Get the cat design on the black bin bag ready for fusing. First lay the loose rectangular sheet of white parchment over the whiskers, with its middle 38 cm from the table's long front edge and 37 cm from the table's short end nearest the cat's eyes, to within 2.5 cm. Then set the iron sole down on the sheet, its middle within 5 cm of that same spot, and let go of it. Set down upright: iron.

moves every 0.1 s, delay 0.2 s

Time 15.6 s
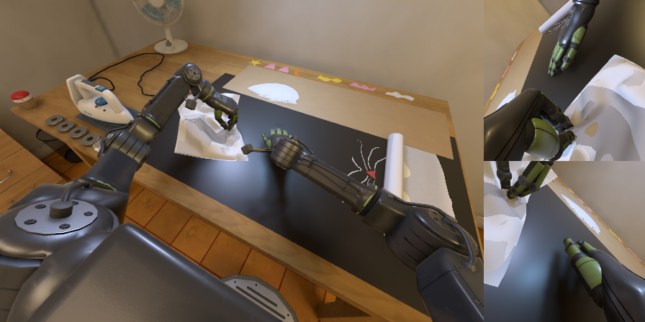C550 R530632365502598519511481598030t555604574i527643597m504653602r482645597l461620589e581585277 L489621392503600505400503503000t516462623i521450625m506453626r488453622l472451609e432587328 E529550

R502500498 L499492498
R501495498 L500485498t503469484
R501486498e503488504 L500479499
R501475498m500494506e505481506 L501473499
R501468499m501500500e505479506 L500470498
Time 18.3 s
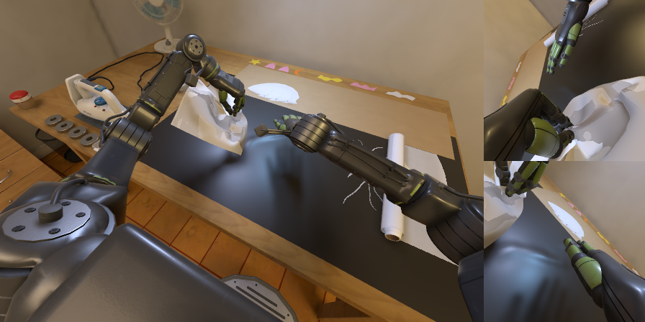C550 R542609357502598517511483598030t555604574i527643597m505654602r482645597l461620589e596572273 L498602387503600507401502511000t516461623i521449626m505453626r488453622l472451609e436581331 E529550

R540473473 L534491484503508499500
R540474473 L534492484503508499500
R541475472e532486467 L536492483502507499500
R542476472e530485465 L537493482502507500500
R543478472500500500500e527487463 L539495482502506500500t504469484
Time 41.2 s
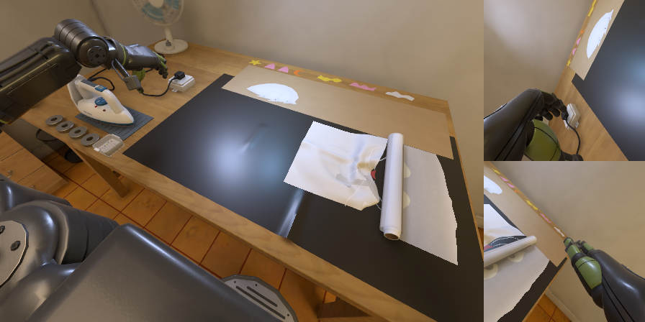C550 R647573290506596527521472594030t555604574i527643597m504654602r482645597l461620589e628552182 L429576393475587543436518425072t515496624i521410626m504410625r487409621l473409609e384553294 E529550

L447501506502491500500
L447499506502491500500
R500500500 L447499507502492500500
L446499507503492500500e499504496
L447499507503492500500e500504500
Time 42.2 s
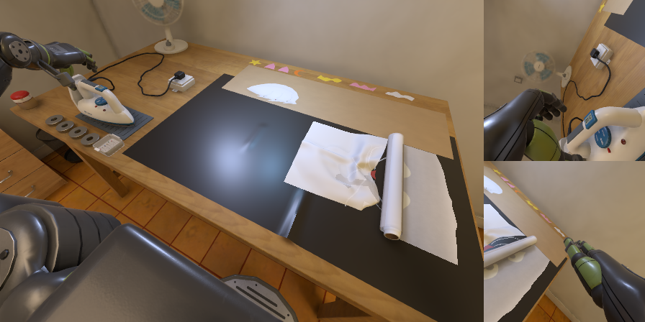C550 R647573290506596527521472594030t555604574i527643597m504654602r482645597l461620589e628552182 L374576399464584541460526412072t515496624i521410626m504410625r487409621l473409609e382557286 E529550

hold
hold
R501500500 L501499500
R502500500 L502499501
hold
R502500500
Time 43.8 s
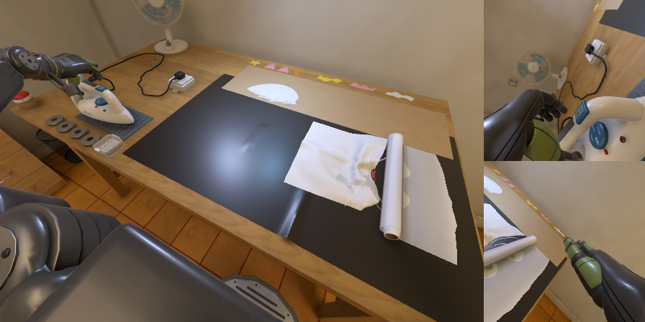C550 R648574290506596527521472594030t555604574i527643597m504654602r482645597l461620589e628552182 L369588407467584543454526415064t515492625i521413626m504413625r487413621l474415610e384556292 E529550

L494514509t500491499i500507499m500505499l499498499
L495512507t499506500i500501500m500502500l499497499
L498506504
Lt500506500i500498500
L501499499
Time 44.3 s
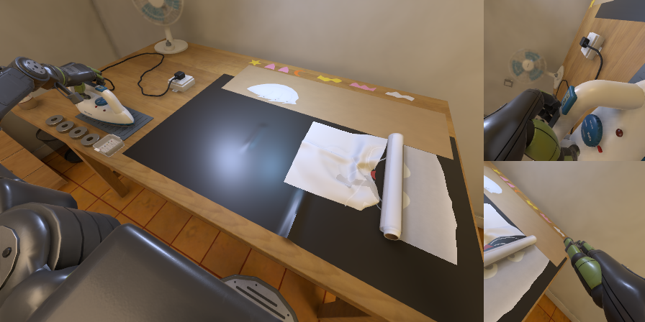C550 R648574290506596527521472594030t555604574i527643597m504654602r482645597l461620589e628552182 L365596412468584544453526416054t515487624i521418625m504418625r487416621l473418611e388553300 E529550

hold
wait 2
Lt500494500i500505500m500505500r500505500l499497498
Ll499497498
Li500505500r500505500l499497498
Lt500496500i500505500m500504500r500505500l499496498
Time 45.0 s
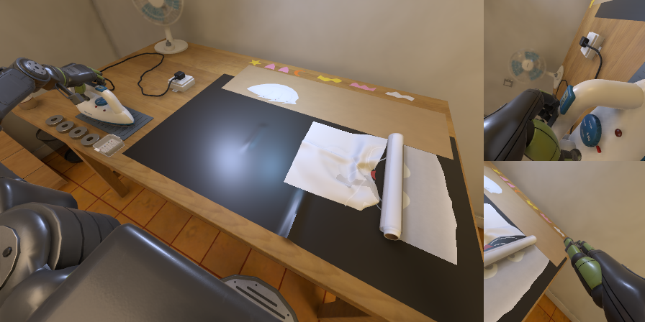C550 R648574290506596527521472594030t555604574i527643597m504654602r482645597l461620589e628552182 L365596412468584544453526416055t515488624i521418625m504418625r487417621l473418611e388554300 E529550

Lt500496500i500505500m500504500r500505500l499496498
Li500505500m500504500r500505500l499492498
Lt500497500i500504500m500504500r500505500l499492498
Lt500497500i500504500m500504500r500505500
Lt500497500i500504500m500504500r500499500
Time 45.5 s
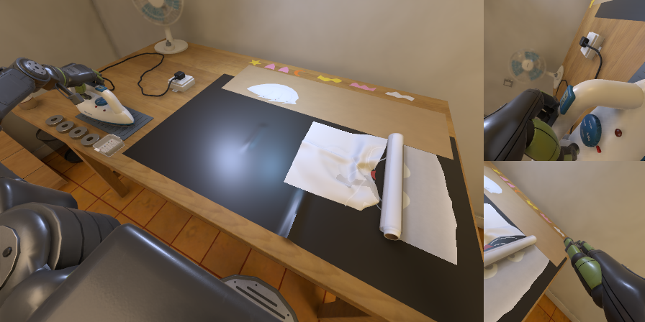C550 R648574290506596527521472594030t555604574i527643597m504654602r482645597l461620589e628552182 L365596412468584544453526416040t515481624i521427625m504426625r488426621l473416611e388554300 E529550

Lt500496500i500504500m500504500r500499500
Li500504500m500504500
Lt500497500i500504500m500504500
Lt500497500i500504500m500499500
Lt500497500i500504500m500499500
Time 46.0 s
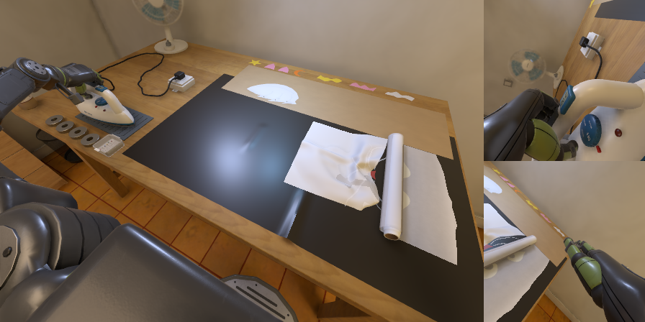C550 R648574290506596527521472594030t555604574i527643597m504654602r482645597l461620589e628552182 L365596412468584544453526416029t515476624i521433625m504431625r487426622l472410609e388554300 E529550

Lt500497500i500504500
Lt500497500i501500500
Lt500497500i500499500
Lt500502500i500501500
Lt500494498i499506498m500502499r500501500
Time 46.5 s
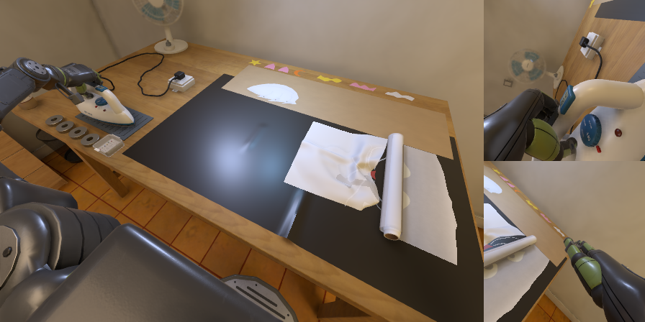C550 R648574290506596527521472594030t555604574i527643597m504654602r482645597l461620589e628552182 L365596412468584544453526416024t515472624i521437626m504431625r487426622l472410609e388553300 E529550

Lt501482494i499513496m500506498r500503499l500501500
Lt503470488i499519493m500509497r500505499
Lt503473488i499517494m500509497l500502500
Lm500508497r500504499l500502501
Lt501479490m500506498r500505499l500503501
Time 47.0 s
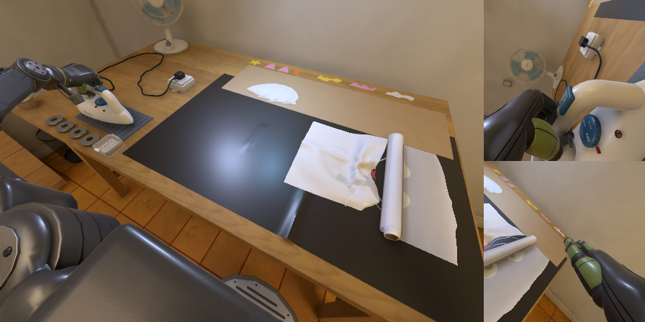C550 R648574290506596527521472594030t555604574i527643597m504654602r482645597l461620589e628552182 L365597412468584543453525416007t517461621i520443623m504435624r487428621l472411609e388553300 E529550

Li500513496
Lt501479490i500513495l501500500
R501500499 Li500514495r501504500l500499500
L501494499
Ll500499500
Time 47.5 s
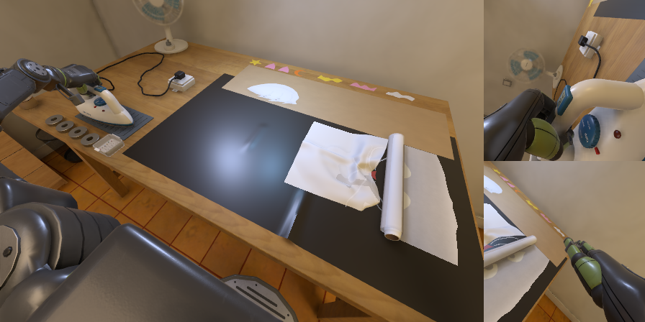C550 R648574290506596527521472594030t555604574i527643597m504654602r482645597l461620589e629552181 L365597412468584543453525416003t517460621i520445623m504438623r487431621l473413610e388554299 E529550

Lt500478489r500505499
L502493499
L502488498
R501500498 L503481496
L504473493
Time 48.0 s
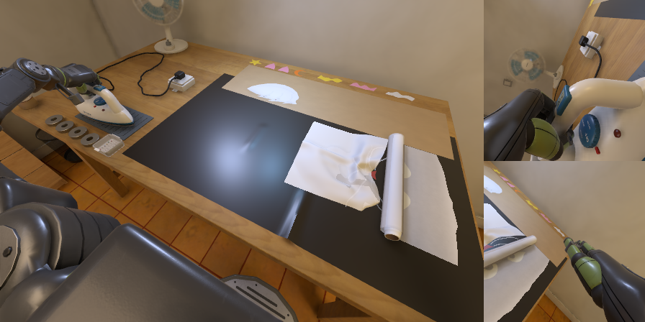C550 R648574290506596527521473594030t555604574i527643597m504654602r482645597l461620589e629552181 L365597412468584544453526416003t517460621i520445623m504438623r488432621l473413610e388553299 E529550

L507465490
L508461488
L506469489t499478489m501503499r500505499
L504483494
L502493498
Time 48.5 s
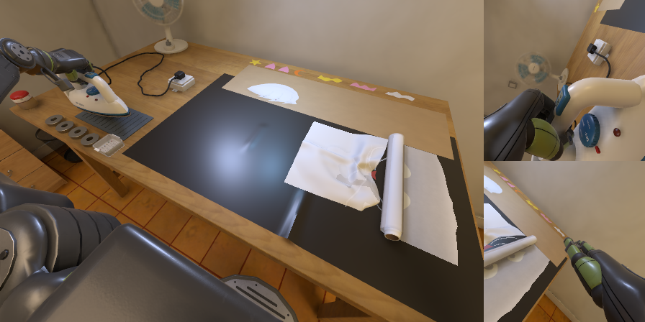C550 R648574290506596527521472594030t555604574i527643597m504654602r482645597l461620589e629552181 L368583408468584544453526416003t517459621i520445623m504438623r487432621l473413610e386554295 E529550

Lt498479490m500503499r501506498
hold
hold
hold
L513493496501502501500
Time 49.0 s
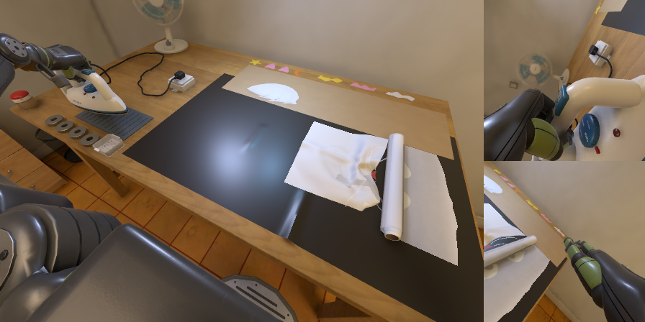C550 R648574290506596527521473594030t555604574i527643597m504654602r482645597l461620589e629552181 L368582407468584543453526416002t517459621i520446623m505439623r488432621l473413610e385555294 E529550

L525493494501504501500
L539492492501506500500e497508491
L548491490500507500500e497508491
L553490489500508500500e497502493
L553491489500508500500e498500494
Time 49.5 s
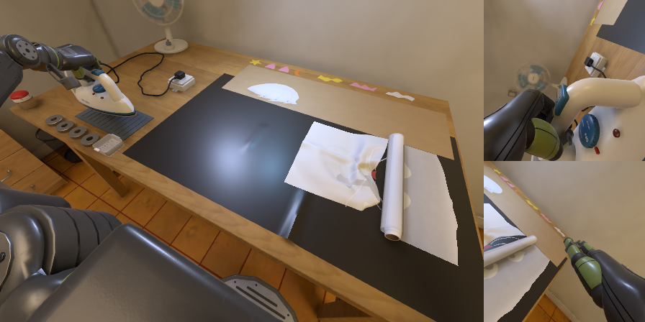C550 R648574290506596527521473594030t555604574i527643597m504654602r482645597l461620589e629552181 L380580406470583546447526419002t516459621i520446623m505439623r488432621l473413610e384556291 E529550

L553491489500509499500
L552491489501509499500
L552491489501508500500
L552491489500508500500
L553490489500509500500
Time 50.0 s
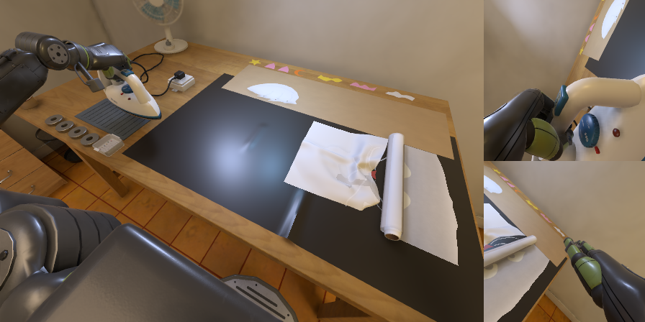C550 R648574290506596527521472594030t555604574i527643597m504654602r482645597l461620589e628552181 L408578401478583551436527428002t516459621i520446623m505439623r488432621l473413610e383557289 E529550

L553491489501509500500
L552492489501508500500
L552492489500508500500t498480491m500501500r500506498
L552492488500509499500
L552492487501509499500
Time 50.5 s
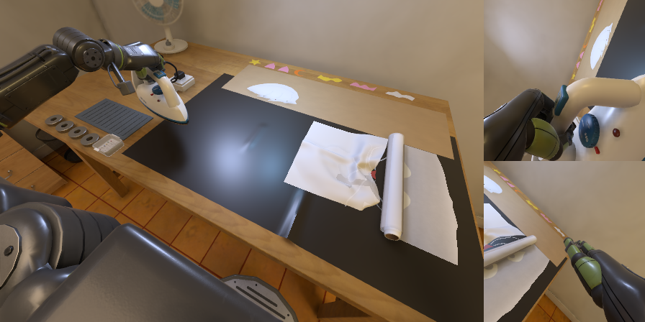C550 R648574290506596527521473594030t555604574i527643597m504654602r482645597l461620589e628552182 L436576397485583554426527439002t516459621i520446623m505440623r488432621l473412610e385554293 E529550

L551493487501508500500
L551493487501508500500
L551494486500509500500
L551494486500509500500
L551494485501508500500e517489521
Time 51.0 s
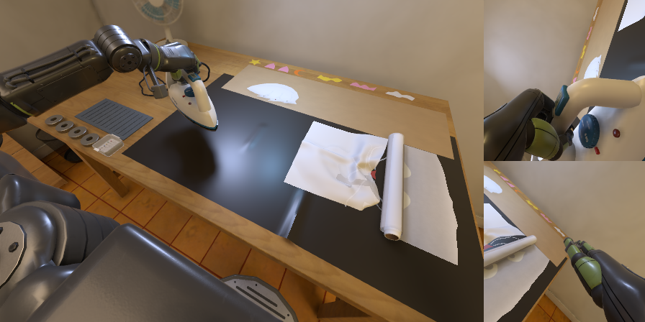C550 R648574290506596527521473594030t555604574i527643597m504654602r482645597l461620589e628552182 L467574391495583556416527453002t516460621i520446623m505439624r488433621l473413610e391550305 E529550

L550496484501508500500e519488522
L550495484501509499500e521487522
L549497484501509499500
L550497483501509500500
L550499482500508500500
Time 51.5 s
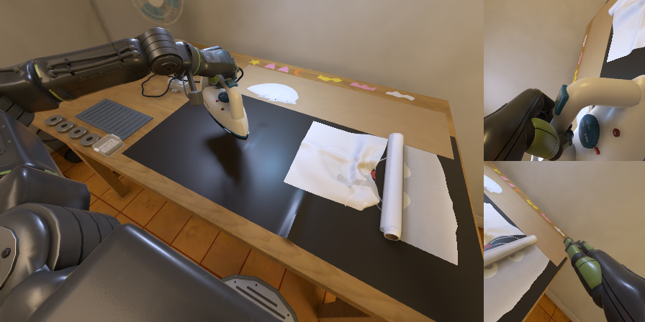C550 R647574290506596527521473594030t555604574i527643597m504654602r482645597l461620589e628552181 L492574385503582557411528465002t516460621i520446623m505440623r488433621l473413610e399546315 E529550

L549499482501508500500
L549499481501509499500
L548499481501509499500t497480491m500503499e533493519
L548499481501509500500e535492518
L547500482501509500500e538496517
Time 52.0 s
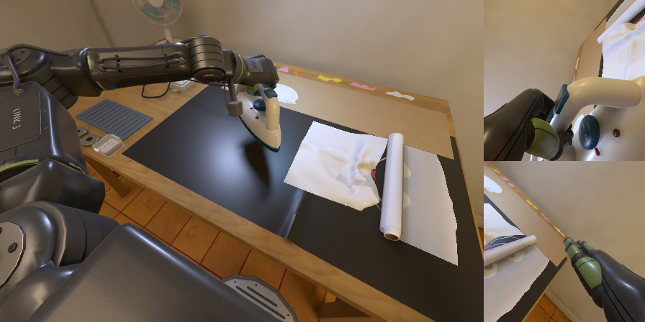C550 R647574290506596527521473594030t555604574i527643597m504654602r482645597l461620589e628552181 L519576376512582556406528479001t516459621i520446623m505440623r488434621l473413610e414542327 E529550

L546501483500509499500e538499515
L544502484500508499500e537497512
L542502485501508500500
L539502486501506500500
L537502487
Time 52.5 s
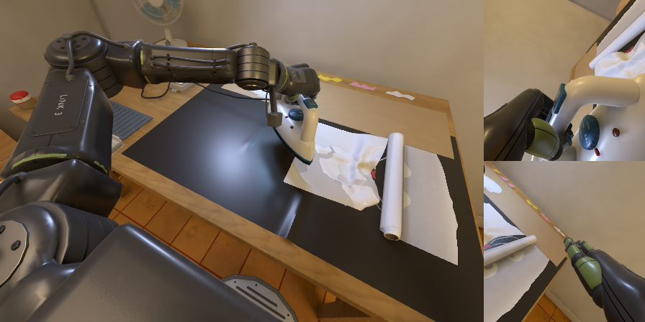C550 R647574290506596527521473594030t555604574i527643597m504654602r482645597l461620589e627551181 L545578368520582554404528493000t516459621i520447623m505442623r488434621l473413610e433540336 E529550

L535504488500502499500
L533505489
L532505491501502499500e533505502
L531505491501502500500e534502500
L531506491501502500500e532504499
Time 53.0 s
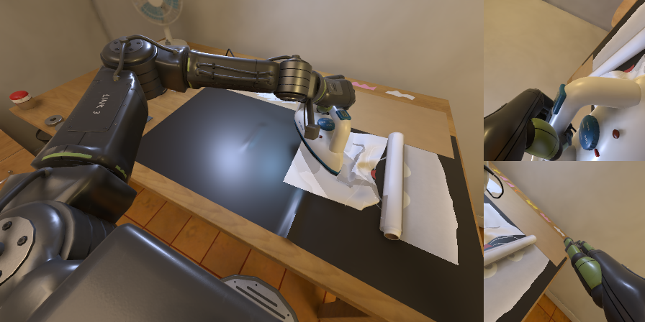C550 R647574290506596527521472594030t555604574i527643597m504654602r482645597l461620589e627552181 L565583363523581553404528498000t515459621i520447623m505442623r488434621l473413610e452542340 E529550

L528506491500502500500e532504497
L517501494i501511495r500505498
hold
Li500510496m500501499
Lt499480491i499509497m500503498
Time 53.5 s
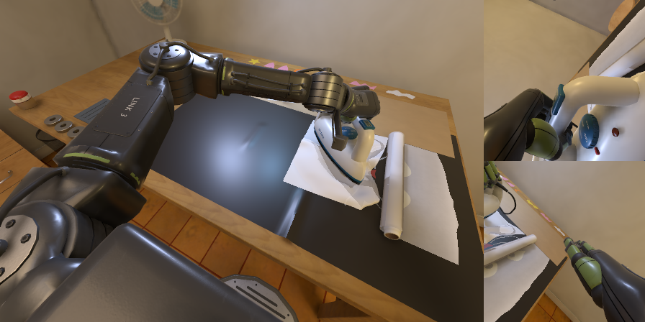C550 R647574290506596527521472594030t555604574i527643597m504654602r482645597l461620589e627552181 L579587360524581553404528501000t515459621i521448623m505442623r488434621l473412610e467544339 E529550

Li498508497
L499496498i499510497
Li499510496
L497495497i499511496
hold
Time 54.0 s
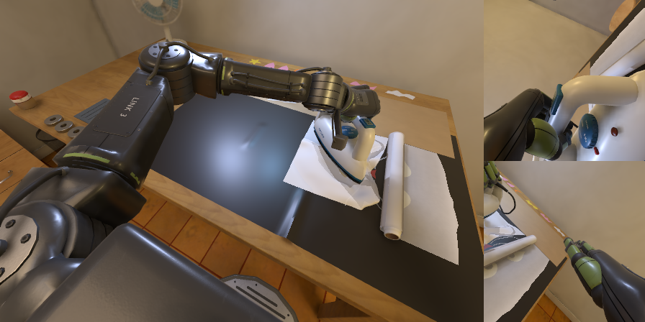C550 R647574290506596527521472594030t555604574i527643597m504654602r482645597l461620589e627552181 L579587360524581553404528501000t515458621i522447624m505442622r487433621l473412610e467544339 E529550

hold
hold
hold
hold
L499499499501500498500
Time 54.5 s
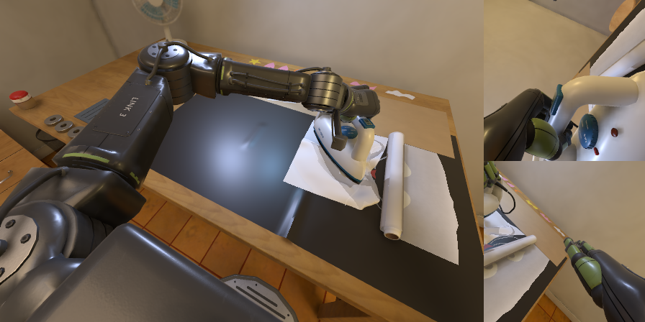C550 R647573290506596527521472594030t555604574i527643597m504654602r482645597l461620589e627552181 L578586359524581553404528501000t514458621i521447624m505442622r487433621l473413610e467544339 E529550

L499504499502500495500
L498511499503500492500t501480492i499512495
L498514500503500491500
L498513499502500493500
L499508498
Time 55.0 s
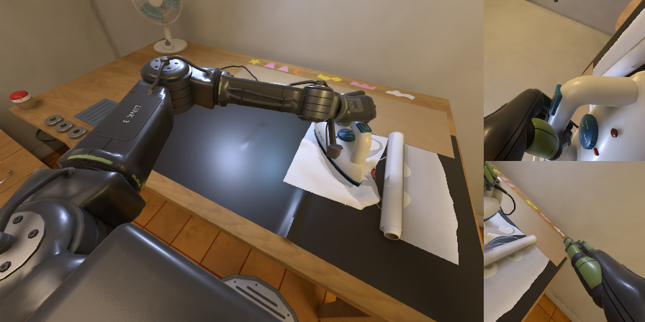C550 R647574290506596527521472594030t555604574i527643597m504654602r482645597l461620589e627552182 L579591360531577555407536502000t514459621i520447623m505442622r487433621l473413610e465550340 E529550

L499506498
L499506499
L498507499
L498507499
L498504499t502480491i500512495m500503499
